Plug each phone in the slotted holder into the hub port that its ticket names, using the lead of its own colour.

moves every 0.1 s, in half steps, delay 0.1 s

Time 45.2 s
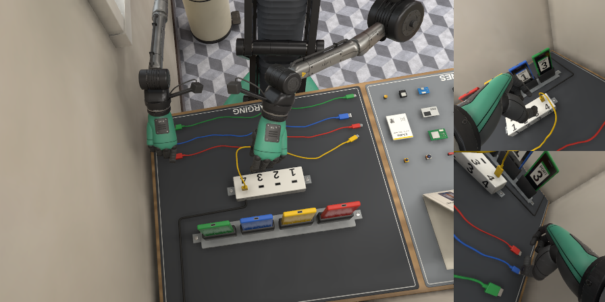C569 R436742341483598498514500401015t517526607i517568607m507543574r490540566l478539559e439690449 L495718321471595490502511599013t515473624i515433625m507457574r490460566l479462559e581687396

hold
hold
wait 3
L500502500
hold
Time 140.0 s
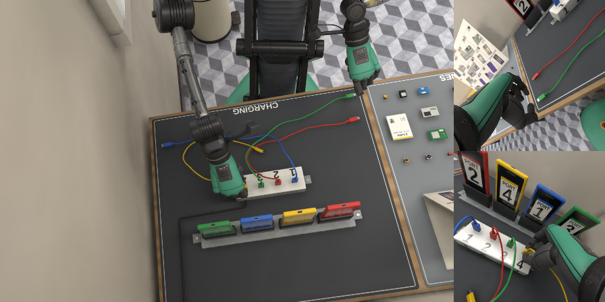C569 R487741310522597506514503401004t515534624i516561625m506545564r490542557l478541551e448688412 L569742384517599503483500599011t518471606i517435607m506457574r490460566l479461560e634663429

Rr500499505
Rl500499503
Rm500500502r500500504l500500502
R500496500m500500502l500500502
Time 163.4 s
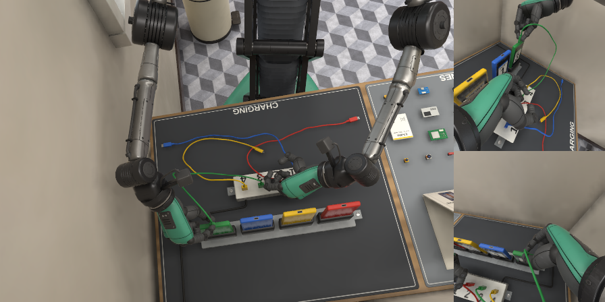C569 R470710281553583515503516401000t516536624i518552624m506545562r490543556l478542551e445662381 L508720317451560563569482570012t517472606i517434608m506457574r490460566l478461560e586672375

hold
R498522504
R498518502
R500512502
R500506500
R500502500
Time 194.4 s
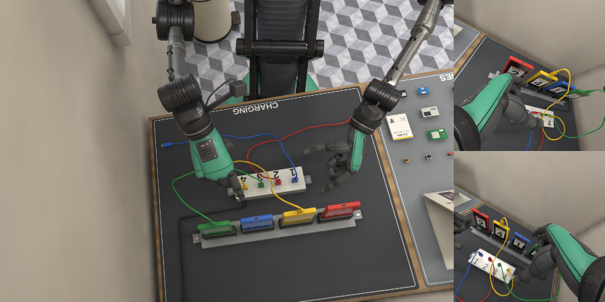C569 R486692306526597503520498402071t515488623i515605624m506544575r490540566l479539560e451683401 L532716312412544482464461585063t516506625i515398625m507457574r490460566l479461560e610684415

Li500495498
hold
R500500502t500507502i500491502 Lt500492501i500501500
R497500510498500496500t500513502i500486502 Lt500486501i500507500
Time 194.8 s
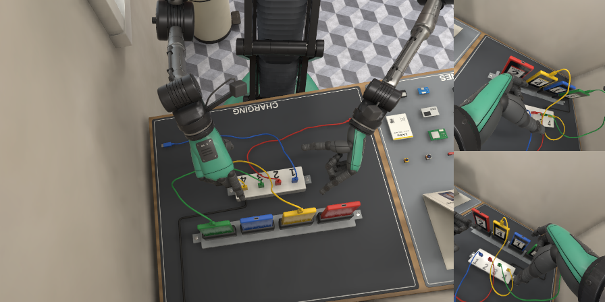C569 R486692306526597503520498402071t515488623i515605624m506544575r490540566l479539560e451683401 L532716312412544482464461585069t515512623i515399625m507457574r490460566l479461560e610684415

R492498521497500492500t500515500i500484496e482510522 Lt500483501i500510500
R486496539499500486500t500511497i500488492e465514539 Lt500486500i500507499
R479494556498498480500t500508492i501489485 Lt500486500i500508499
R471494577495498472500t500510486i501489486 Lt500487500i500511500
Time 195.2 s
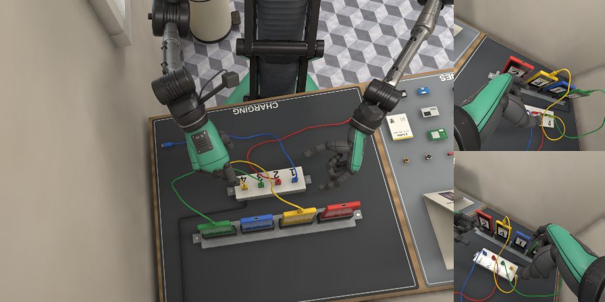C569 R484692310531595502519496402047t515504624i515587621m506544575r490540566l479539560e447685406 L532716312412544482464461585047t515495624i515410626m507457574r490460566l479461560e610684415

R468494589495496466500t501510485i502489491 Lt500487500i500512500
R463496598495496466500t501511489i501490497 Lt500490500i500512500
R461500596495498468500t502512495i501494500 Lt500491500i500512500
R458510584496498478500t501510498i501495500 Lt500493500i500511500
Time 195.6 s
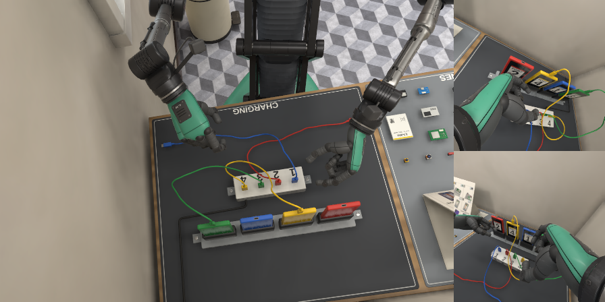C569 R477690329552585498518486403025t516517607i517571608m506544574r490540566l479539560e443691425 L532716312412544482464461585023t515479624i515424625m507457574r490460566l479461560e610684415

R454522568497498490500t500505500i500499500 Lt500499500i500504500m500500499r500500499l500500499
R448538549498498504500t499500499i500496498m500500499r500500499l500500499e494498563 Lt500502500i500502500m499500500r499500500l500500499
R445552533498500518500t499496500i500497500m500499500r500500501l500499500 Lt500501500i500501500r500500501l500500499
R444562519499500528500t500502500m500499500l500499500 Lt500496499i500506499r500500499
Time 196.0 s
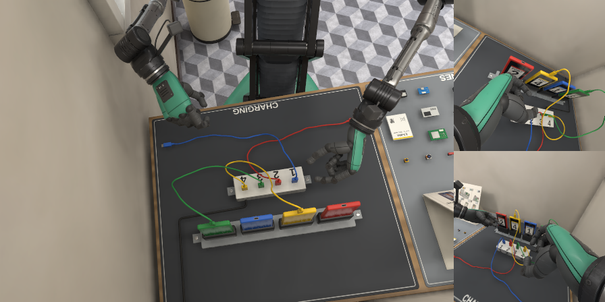C569 R468696342555583496518483403017t516524606i517568607m506544574r490540565l479539559e442692443 L532716312412544482464461585017t515476624i515431626m506457574r490460566l479461559e610684415

R441566513499502536500m500500501r500500501l500500501 Lt500499500i500502500r501500500l500500501
R441570509499502538500t501504500i500499500m500501500 Lt500499500i500502500
R441572509500502540500t501501499i501497499l500501500 Lt500496500i500505499m500500499r500500499l500500499
R441572509500502540500t501505498i501493497m500500498r500500497l501501498 Lt500501500i500501500m500499500r499500500l501500500
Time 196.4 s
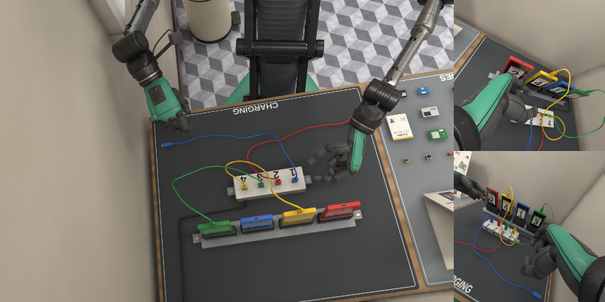C569 R455710345533594495521487403014t517526607i517566608m506543574r490540566l478539560e439690451 L532716312412544482464461585014t515475624i515434625m506457574r491460566l479461560e610684415

R441570509498504540500t500500499i500499500m500500501r500500499l501500500 Lt500497499i500504499
R441572509497504538500t500501501i499502501m500500501 Lt500500501i500497501r500500501l500500501
R441572509497502538500m500500501r500500501 Lm500500501
R443572509499502538500e506498518 Lt500500501
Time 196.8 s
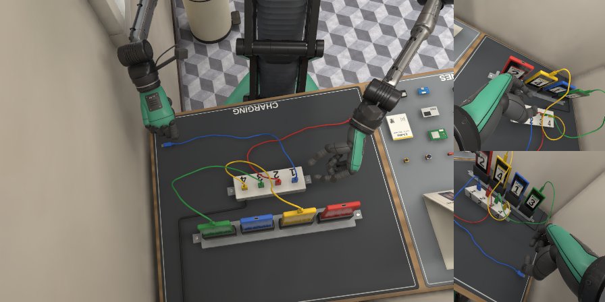C569 R441725348506600494521493403011t517528606i518564608m506543575r490540565l479539560e436688456 L532716312412544482464461585012t515473624i516436625m506456574r490460566l479461560e610684415

R447568509499502538500
R453558508499502532500
R460546506498502526500
R472532505500502518500
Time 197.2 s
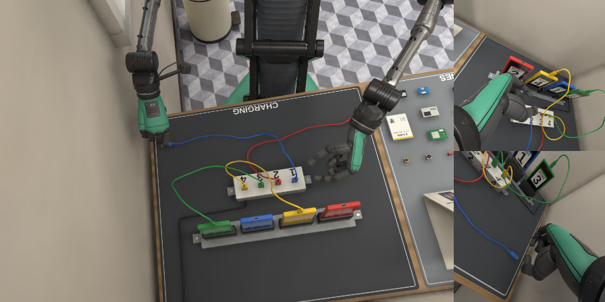C569 R430738350481598495522499402011t517528607i517565608m506543574r490540566l479539560e437687459 L532716312412544482464461585012t515473625i516434626m506456574r490460566l478461560e610684415

R484520503499502512500
R494510501
R498504500
hold
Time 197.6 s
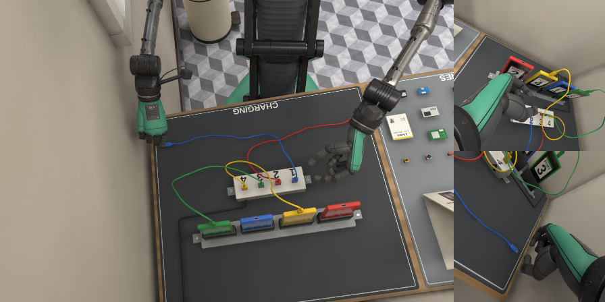C569 R426742351474596495521500402011t517528607i517565608m506543574r490540566l479539560e438688459 L532716312412544482464461585012t515473625i516434626m506456574r490460566l478461560e610684415

hold
R500510498
R502524496502502498500
R501542492502504496500
R501552490502504496500
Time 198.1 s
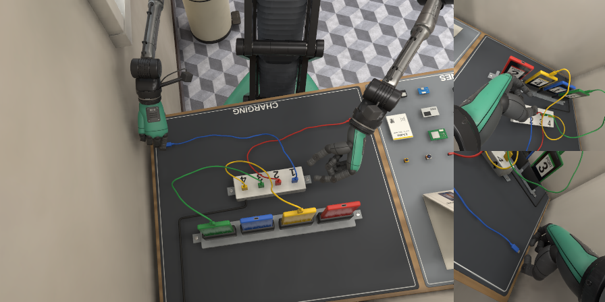C569 R427746350475597495520501402011t517528607i517565608m506543574r490540566l479539560e439688459 L532716312412544482464461585012t515473625i516434626m506456574r490460566l478461560e610684415

R501548492
R500536496500502498500
R500526498
R500520500
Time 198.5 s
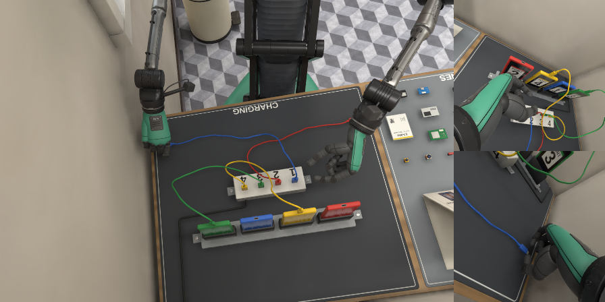C569 R427755349477597496518501402011t517528607i517565608m506543574r490540566l479539560e440689455 L532716312412544482464461585012t515473625i516434626m506456574r490460566l478461560e610684415

R500514500
R500510500
hold
hold
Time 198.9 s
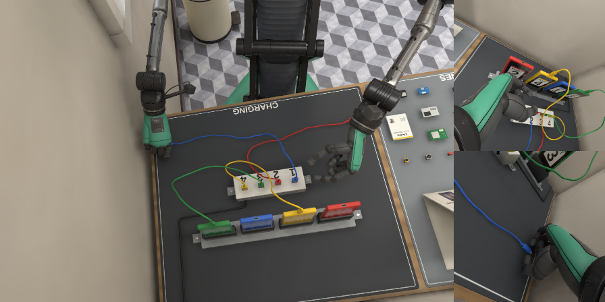C569 R427757349477597496518500402011t517528607i518565607m506543574r490540566l479539560e440690455 L532716312412544482464461585012t515473625i516434626m506456574r490460566l478461560e610684415

R500504502502500500500t500503500i500498501
Rt500505500i500496501
hold
Rt500504500i500495501
Ri500495501
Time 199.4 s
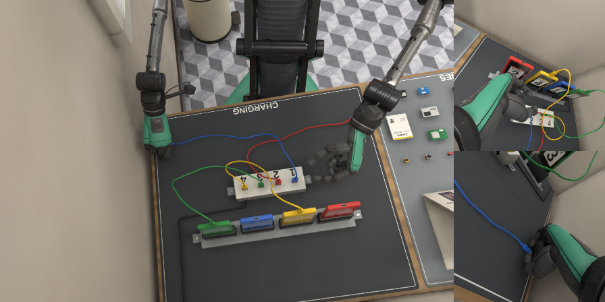C569 R427757348477597496518500402006t517532607i518562608m506543574r490540566l479539560e440690454 L532716312412544482464461585012t515473625i516434626m506456574r490460566l478461560e610684415

hold
hold
Rt501501498i501497498m500500499l500500499
Rt501505497i501494497m500500497r500500497l500500497
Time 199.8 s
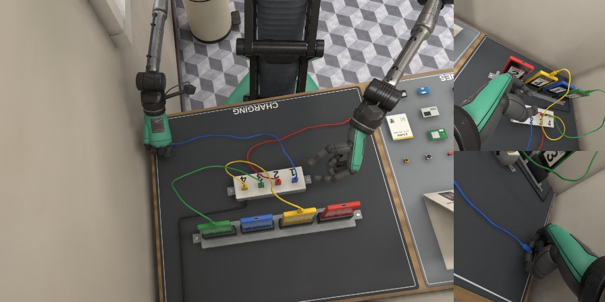C569 R427757348477597496518500402002t517534607i518559608m506543574r490540566l479539560e440690454 L532716312412544482464461585012t515473625i516434626m506456574r490460566l478461560e610684415

Rt501507495i501492495
Rm500500497r500500497 L500498500
R500502502t501508496i502491496m500500497r500500497l501501497 L500496502498502498500
R500498502m500500497 L499492506496506496500
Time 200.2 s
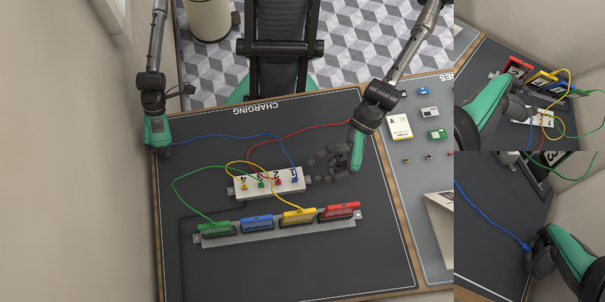C569 R427757348477597496518500402001t518534605i518558607m506543572r490540563l479539557e440690454 L532716312412544482464461585012t515473625i516434626m506456574r490460566l478461560e610684415

R502486502m500500497r500500497 L497486514489510495500
R506474501502500498500t500507497i501493497m500500497r500501497l500500498 L498480522485516493500
R522456498501496494500t500504498i500496498m500500497l500500498 L499472530481520488500
R540444496503494492500t500503499i500497499m500500497r500501497l500500498 L499466534477524486500
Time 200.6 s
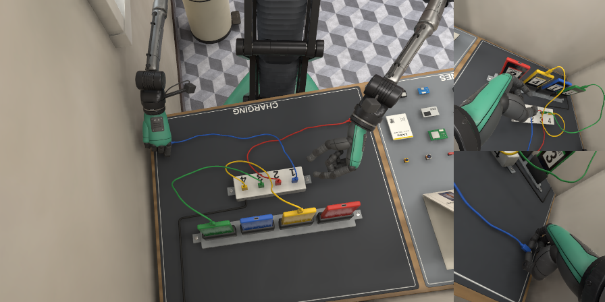C569 R427755349478597497518501402001t518534606i519557607m506543567r490540560l479540554e440690455 L532713315412546485468468589012t515473625i516434626m506456574r490460566l478461560e614682415

R560436495505490486500r500501498l500501498 L497464536475526486500
R574432493504488482500m500501498e503504490 L497464536474528484500
R583430490506486479500i500496498r500501499l500501499e507506483 L495462537474528484500
R587432490506486479500t501504498i501495497m500501499r500501499 L496462539474528484500
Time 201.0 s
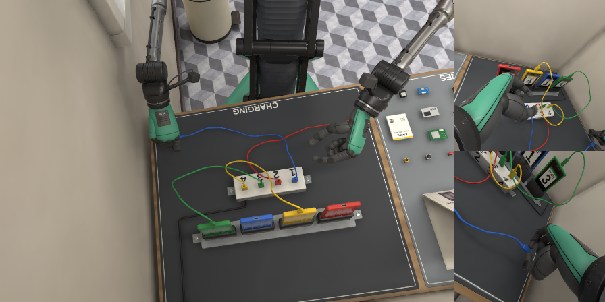C569 R439742347487599498524501403002t518534606i519558608m506544564r490541557l478541552e440689455 L532706322416553492483487598012t515473625i516434626m506456574r490460566l478461560e622675416

R585432490506486477500t501505498i501494497m500501499 L495464537475528486500
R579436491508486477500t500506497i501493496r499501499 L491468535475528486500
R574444491508484475500t500507497 L485470530474528484500
R563454490509482471500t501508496i502492495 L478474524474528484500
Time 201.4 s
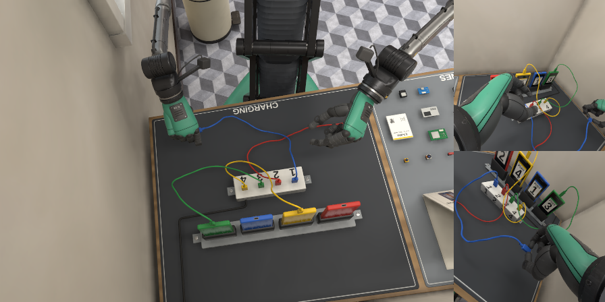C569 R457729345502600501534500406002t518534606i519557608m506545563r490542556l478541551e441691449 L531699330421561497502506600012t515473625i516434626m506456574r490460566l478461560e630667415

R555464491509480469500 L469480517474528484500
R549470491509480467500t501509496i502491495 L465484513475528486500
R545474492509480467500 L461486512475528486500
R543476492509478467500 L459486510474528484500
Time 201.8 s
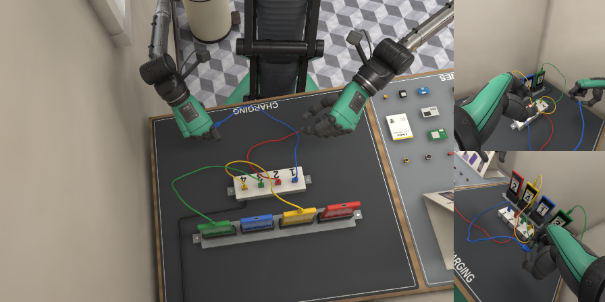C569 R470720343522597508546497411002t518534606i520557608m506545563r489543556l478541551e441691441 L526695334428569500523523595012t515473625i516434626m506456574r490460566l478461560e632662410

R545476492509478467500t501508497i501492496e518504458 L457486510474528484500
R545476492511478465500t500505498i500494497l500501499 L459488510474528484500
R545476492511480467500t500504499i500495498 L459488512475528486500
R545478492509480467500l501500500 L459488510475528486500
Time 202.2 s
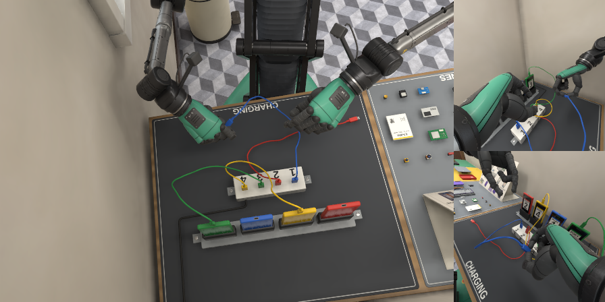C569 R480715341543588519557490419002t518534606i519557608m506545563r489543556l478542551e444692432 L517693336436577500544536583012t515473625i516434626m506456574r490460566l478461560e630661402

R547478492509480467500r500500501 L459488510474526484500
R545478492509480467500m500500501e502490458 L461488510474526484500
R541478492509480469500e496488460 L467490509479522488500
R535482493508484473500t500505498i501495497e495490464 L473492509483518490500
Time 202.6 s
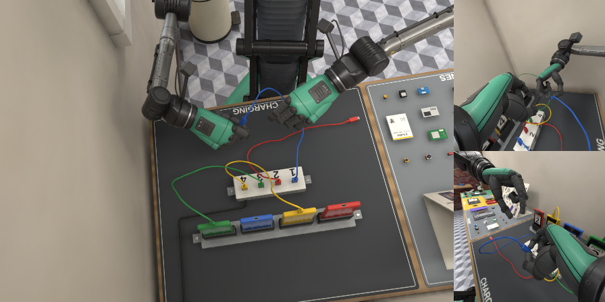C569 R491710340558575532565480427002t518534607i518557608m506545563r490543556l478542551e446691423 L509691338445583497562544565012t515473625i516434626m506456574r490460566l478461560e626660394

R528488495504488482500t500504498e498492474 L480494506489514493500
R518492498503492488500e495494484 L488494505494508497500
L494496503496504498500
hold
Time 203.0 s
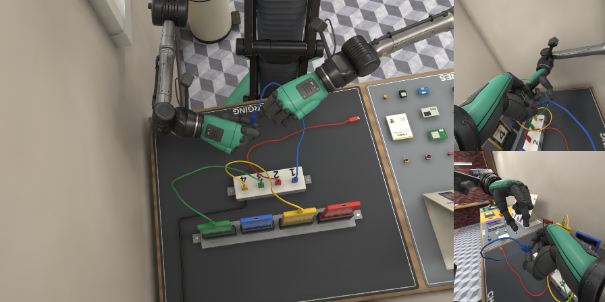C569 R497706339565565540569473433002t517534607i518557608m506545564r490543557l478542551e445689417 L505690339449586494571546554012t515473625i516434626m506456574r490460566l478461560e624660390

hold
hold
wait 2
R502500500
hold
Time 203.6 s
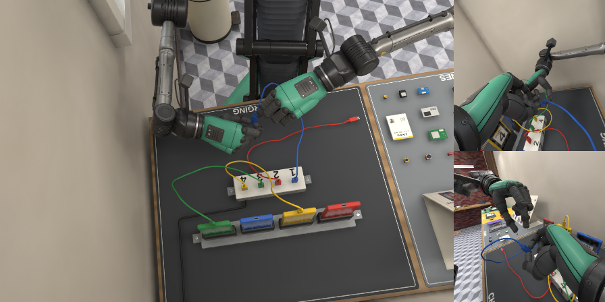C569 R497706339565564540569472433002t517534607i518557608m506545564r490543557l478542551e445689417 L505690339449586494571546553012t515473625i516434626m506456574r490460566l478461560e624660390

hold
R500500500
hold
L500500500
L496506502500500502500
L492512503498498504500
L486522505497498506500
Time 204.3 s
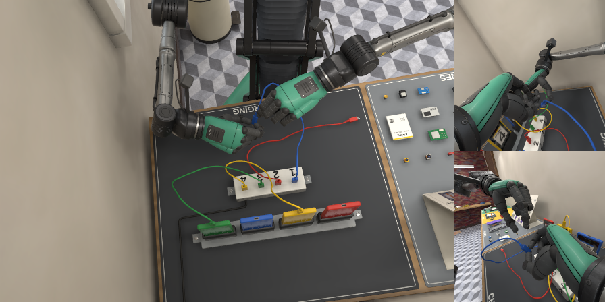C569 R497707339565564540569472433002t517534607i518557608m506545564r490543557l478542551e445689417 L505690340449586494571546553012t515473625i516434626m506456574r490460566l478461560e623660390

L483530508495498507500
L481534508495498507500
L480530504494498505500
L484524501
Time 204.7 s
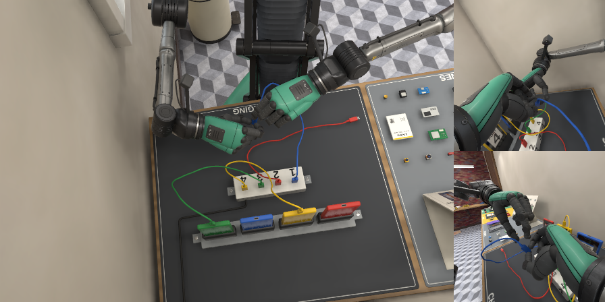C569 R497707339565564540569472433002t517534607i518557608m506545564r490543557l478542551e445689417 L501696341445583491568551553012t515473625i516434626m506456574r490460566l478461560e621665393

L488518499498500502500
L492512499
L496508498
hold
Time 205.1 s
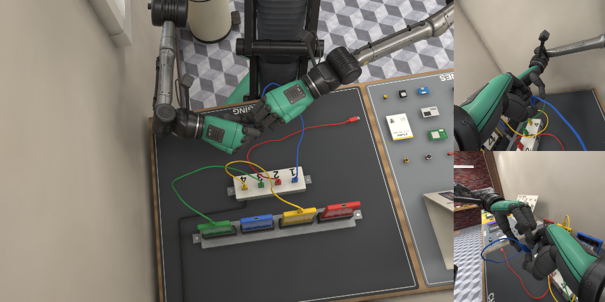C569 R497707339565564540569472433002t517534607i518557608m506545564r490543557l478542551e445689417 L498700341444582489567553552012t515473625i516434626m506456574r490460566l478461560e618669394

hold
Lt500496500i500504500
Lt500494500i500506500
Lt500494500i500507500
Lt500494500i501507500
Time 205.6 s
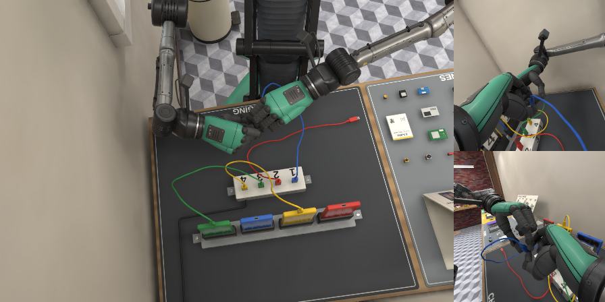C569 R497707339565564540569472433002t517534607i518557608m506545564r490543557l478542551e445689417 L498700341444582489567553552008t515470625i516437626m506456574r490460566l478461560e618669394

Lt500495500i501507500
Lt500495500i501507500
Lt499495499i500507499
Lt500495498i501506498
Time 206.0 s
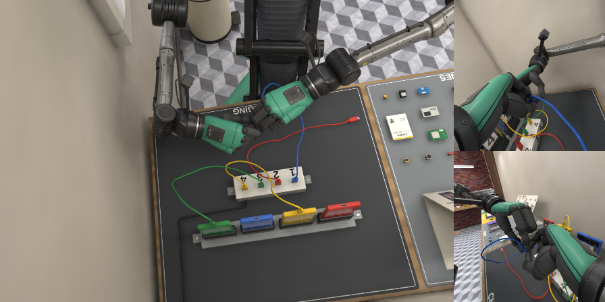C569 R497707339565564540569472433002t517534607i518557608m506545564r490543557l478542551e445689417 L498700341444582489567553552000t515464625i516444627m506456574r490460566l478461560e618669394

L498500500t501490496i502511495m500500497r500500498l501500498
Lt502485494i503515493r500500497
Lm500500497l501500497
Lm500500497r500500497l501500497
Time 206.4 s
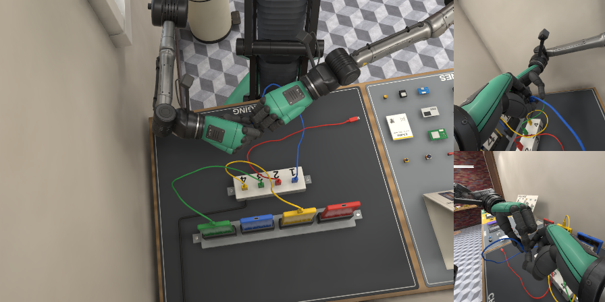C569 R497707339565564540569472433003t517534607i518557608m506545564r490543557l478542551e445689417 L498701341444582489567553552000t515463624i517446626m506456572r490460564l479461558e618669394

Lm500500497r500500497
Lm500500497r500500497l500500498
Lm500500497r500500497l500500498
Rt501503499i501497498
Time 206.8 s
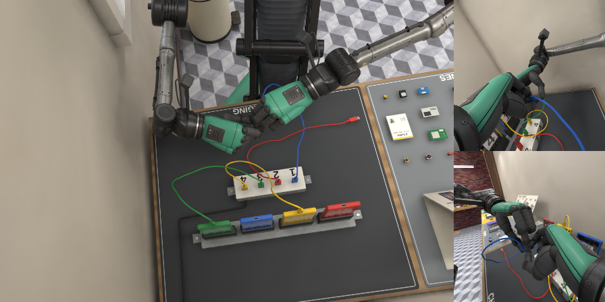C569 R497707339565564540569472433003t517534607i518557608m506545564r490543557l478542551e445689417 L498701341444582489567553552000t515463624i517446625m506456568r490460561l479461555e618669394

Rt500501500i500499500 Lt502488496i502513495m500500497r500499497l500499498
Rt500499500i500501500 Li501512496m500500497l500499498
Rt500499500 Lt501489497
Rt500498500i500502500 Li501512496m500499498r499499499l500499498
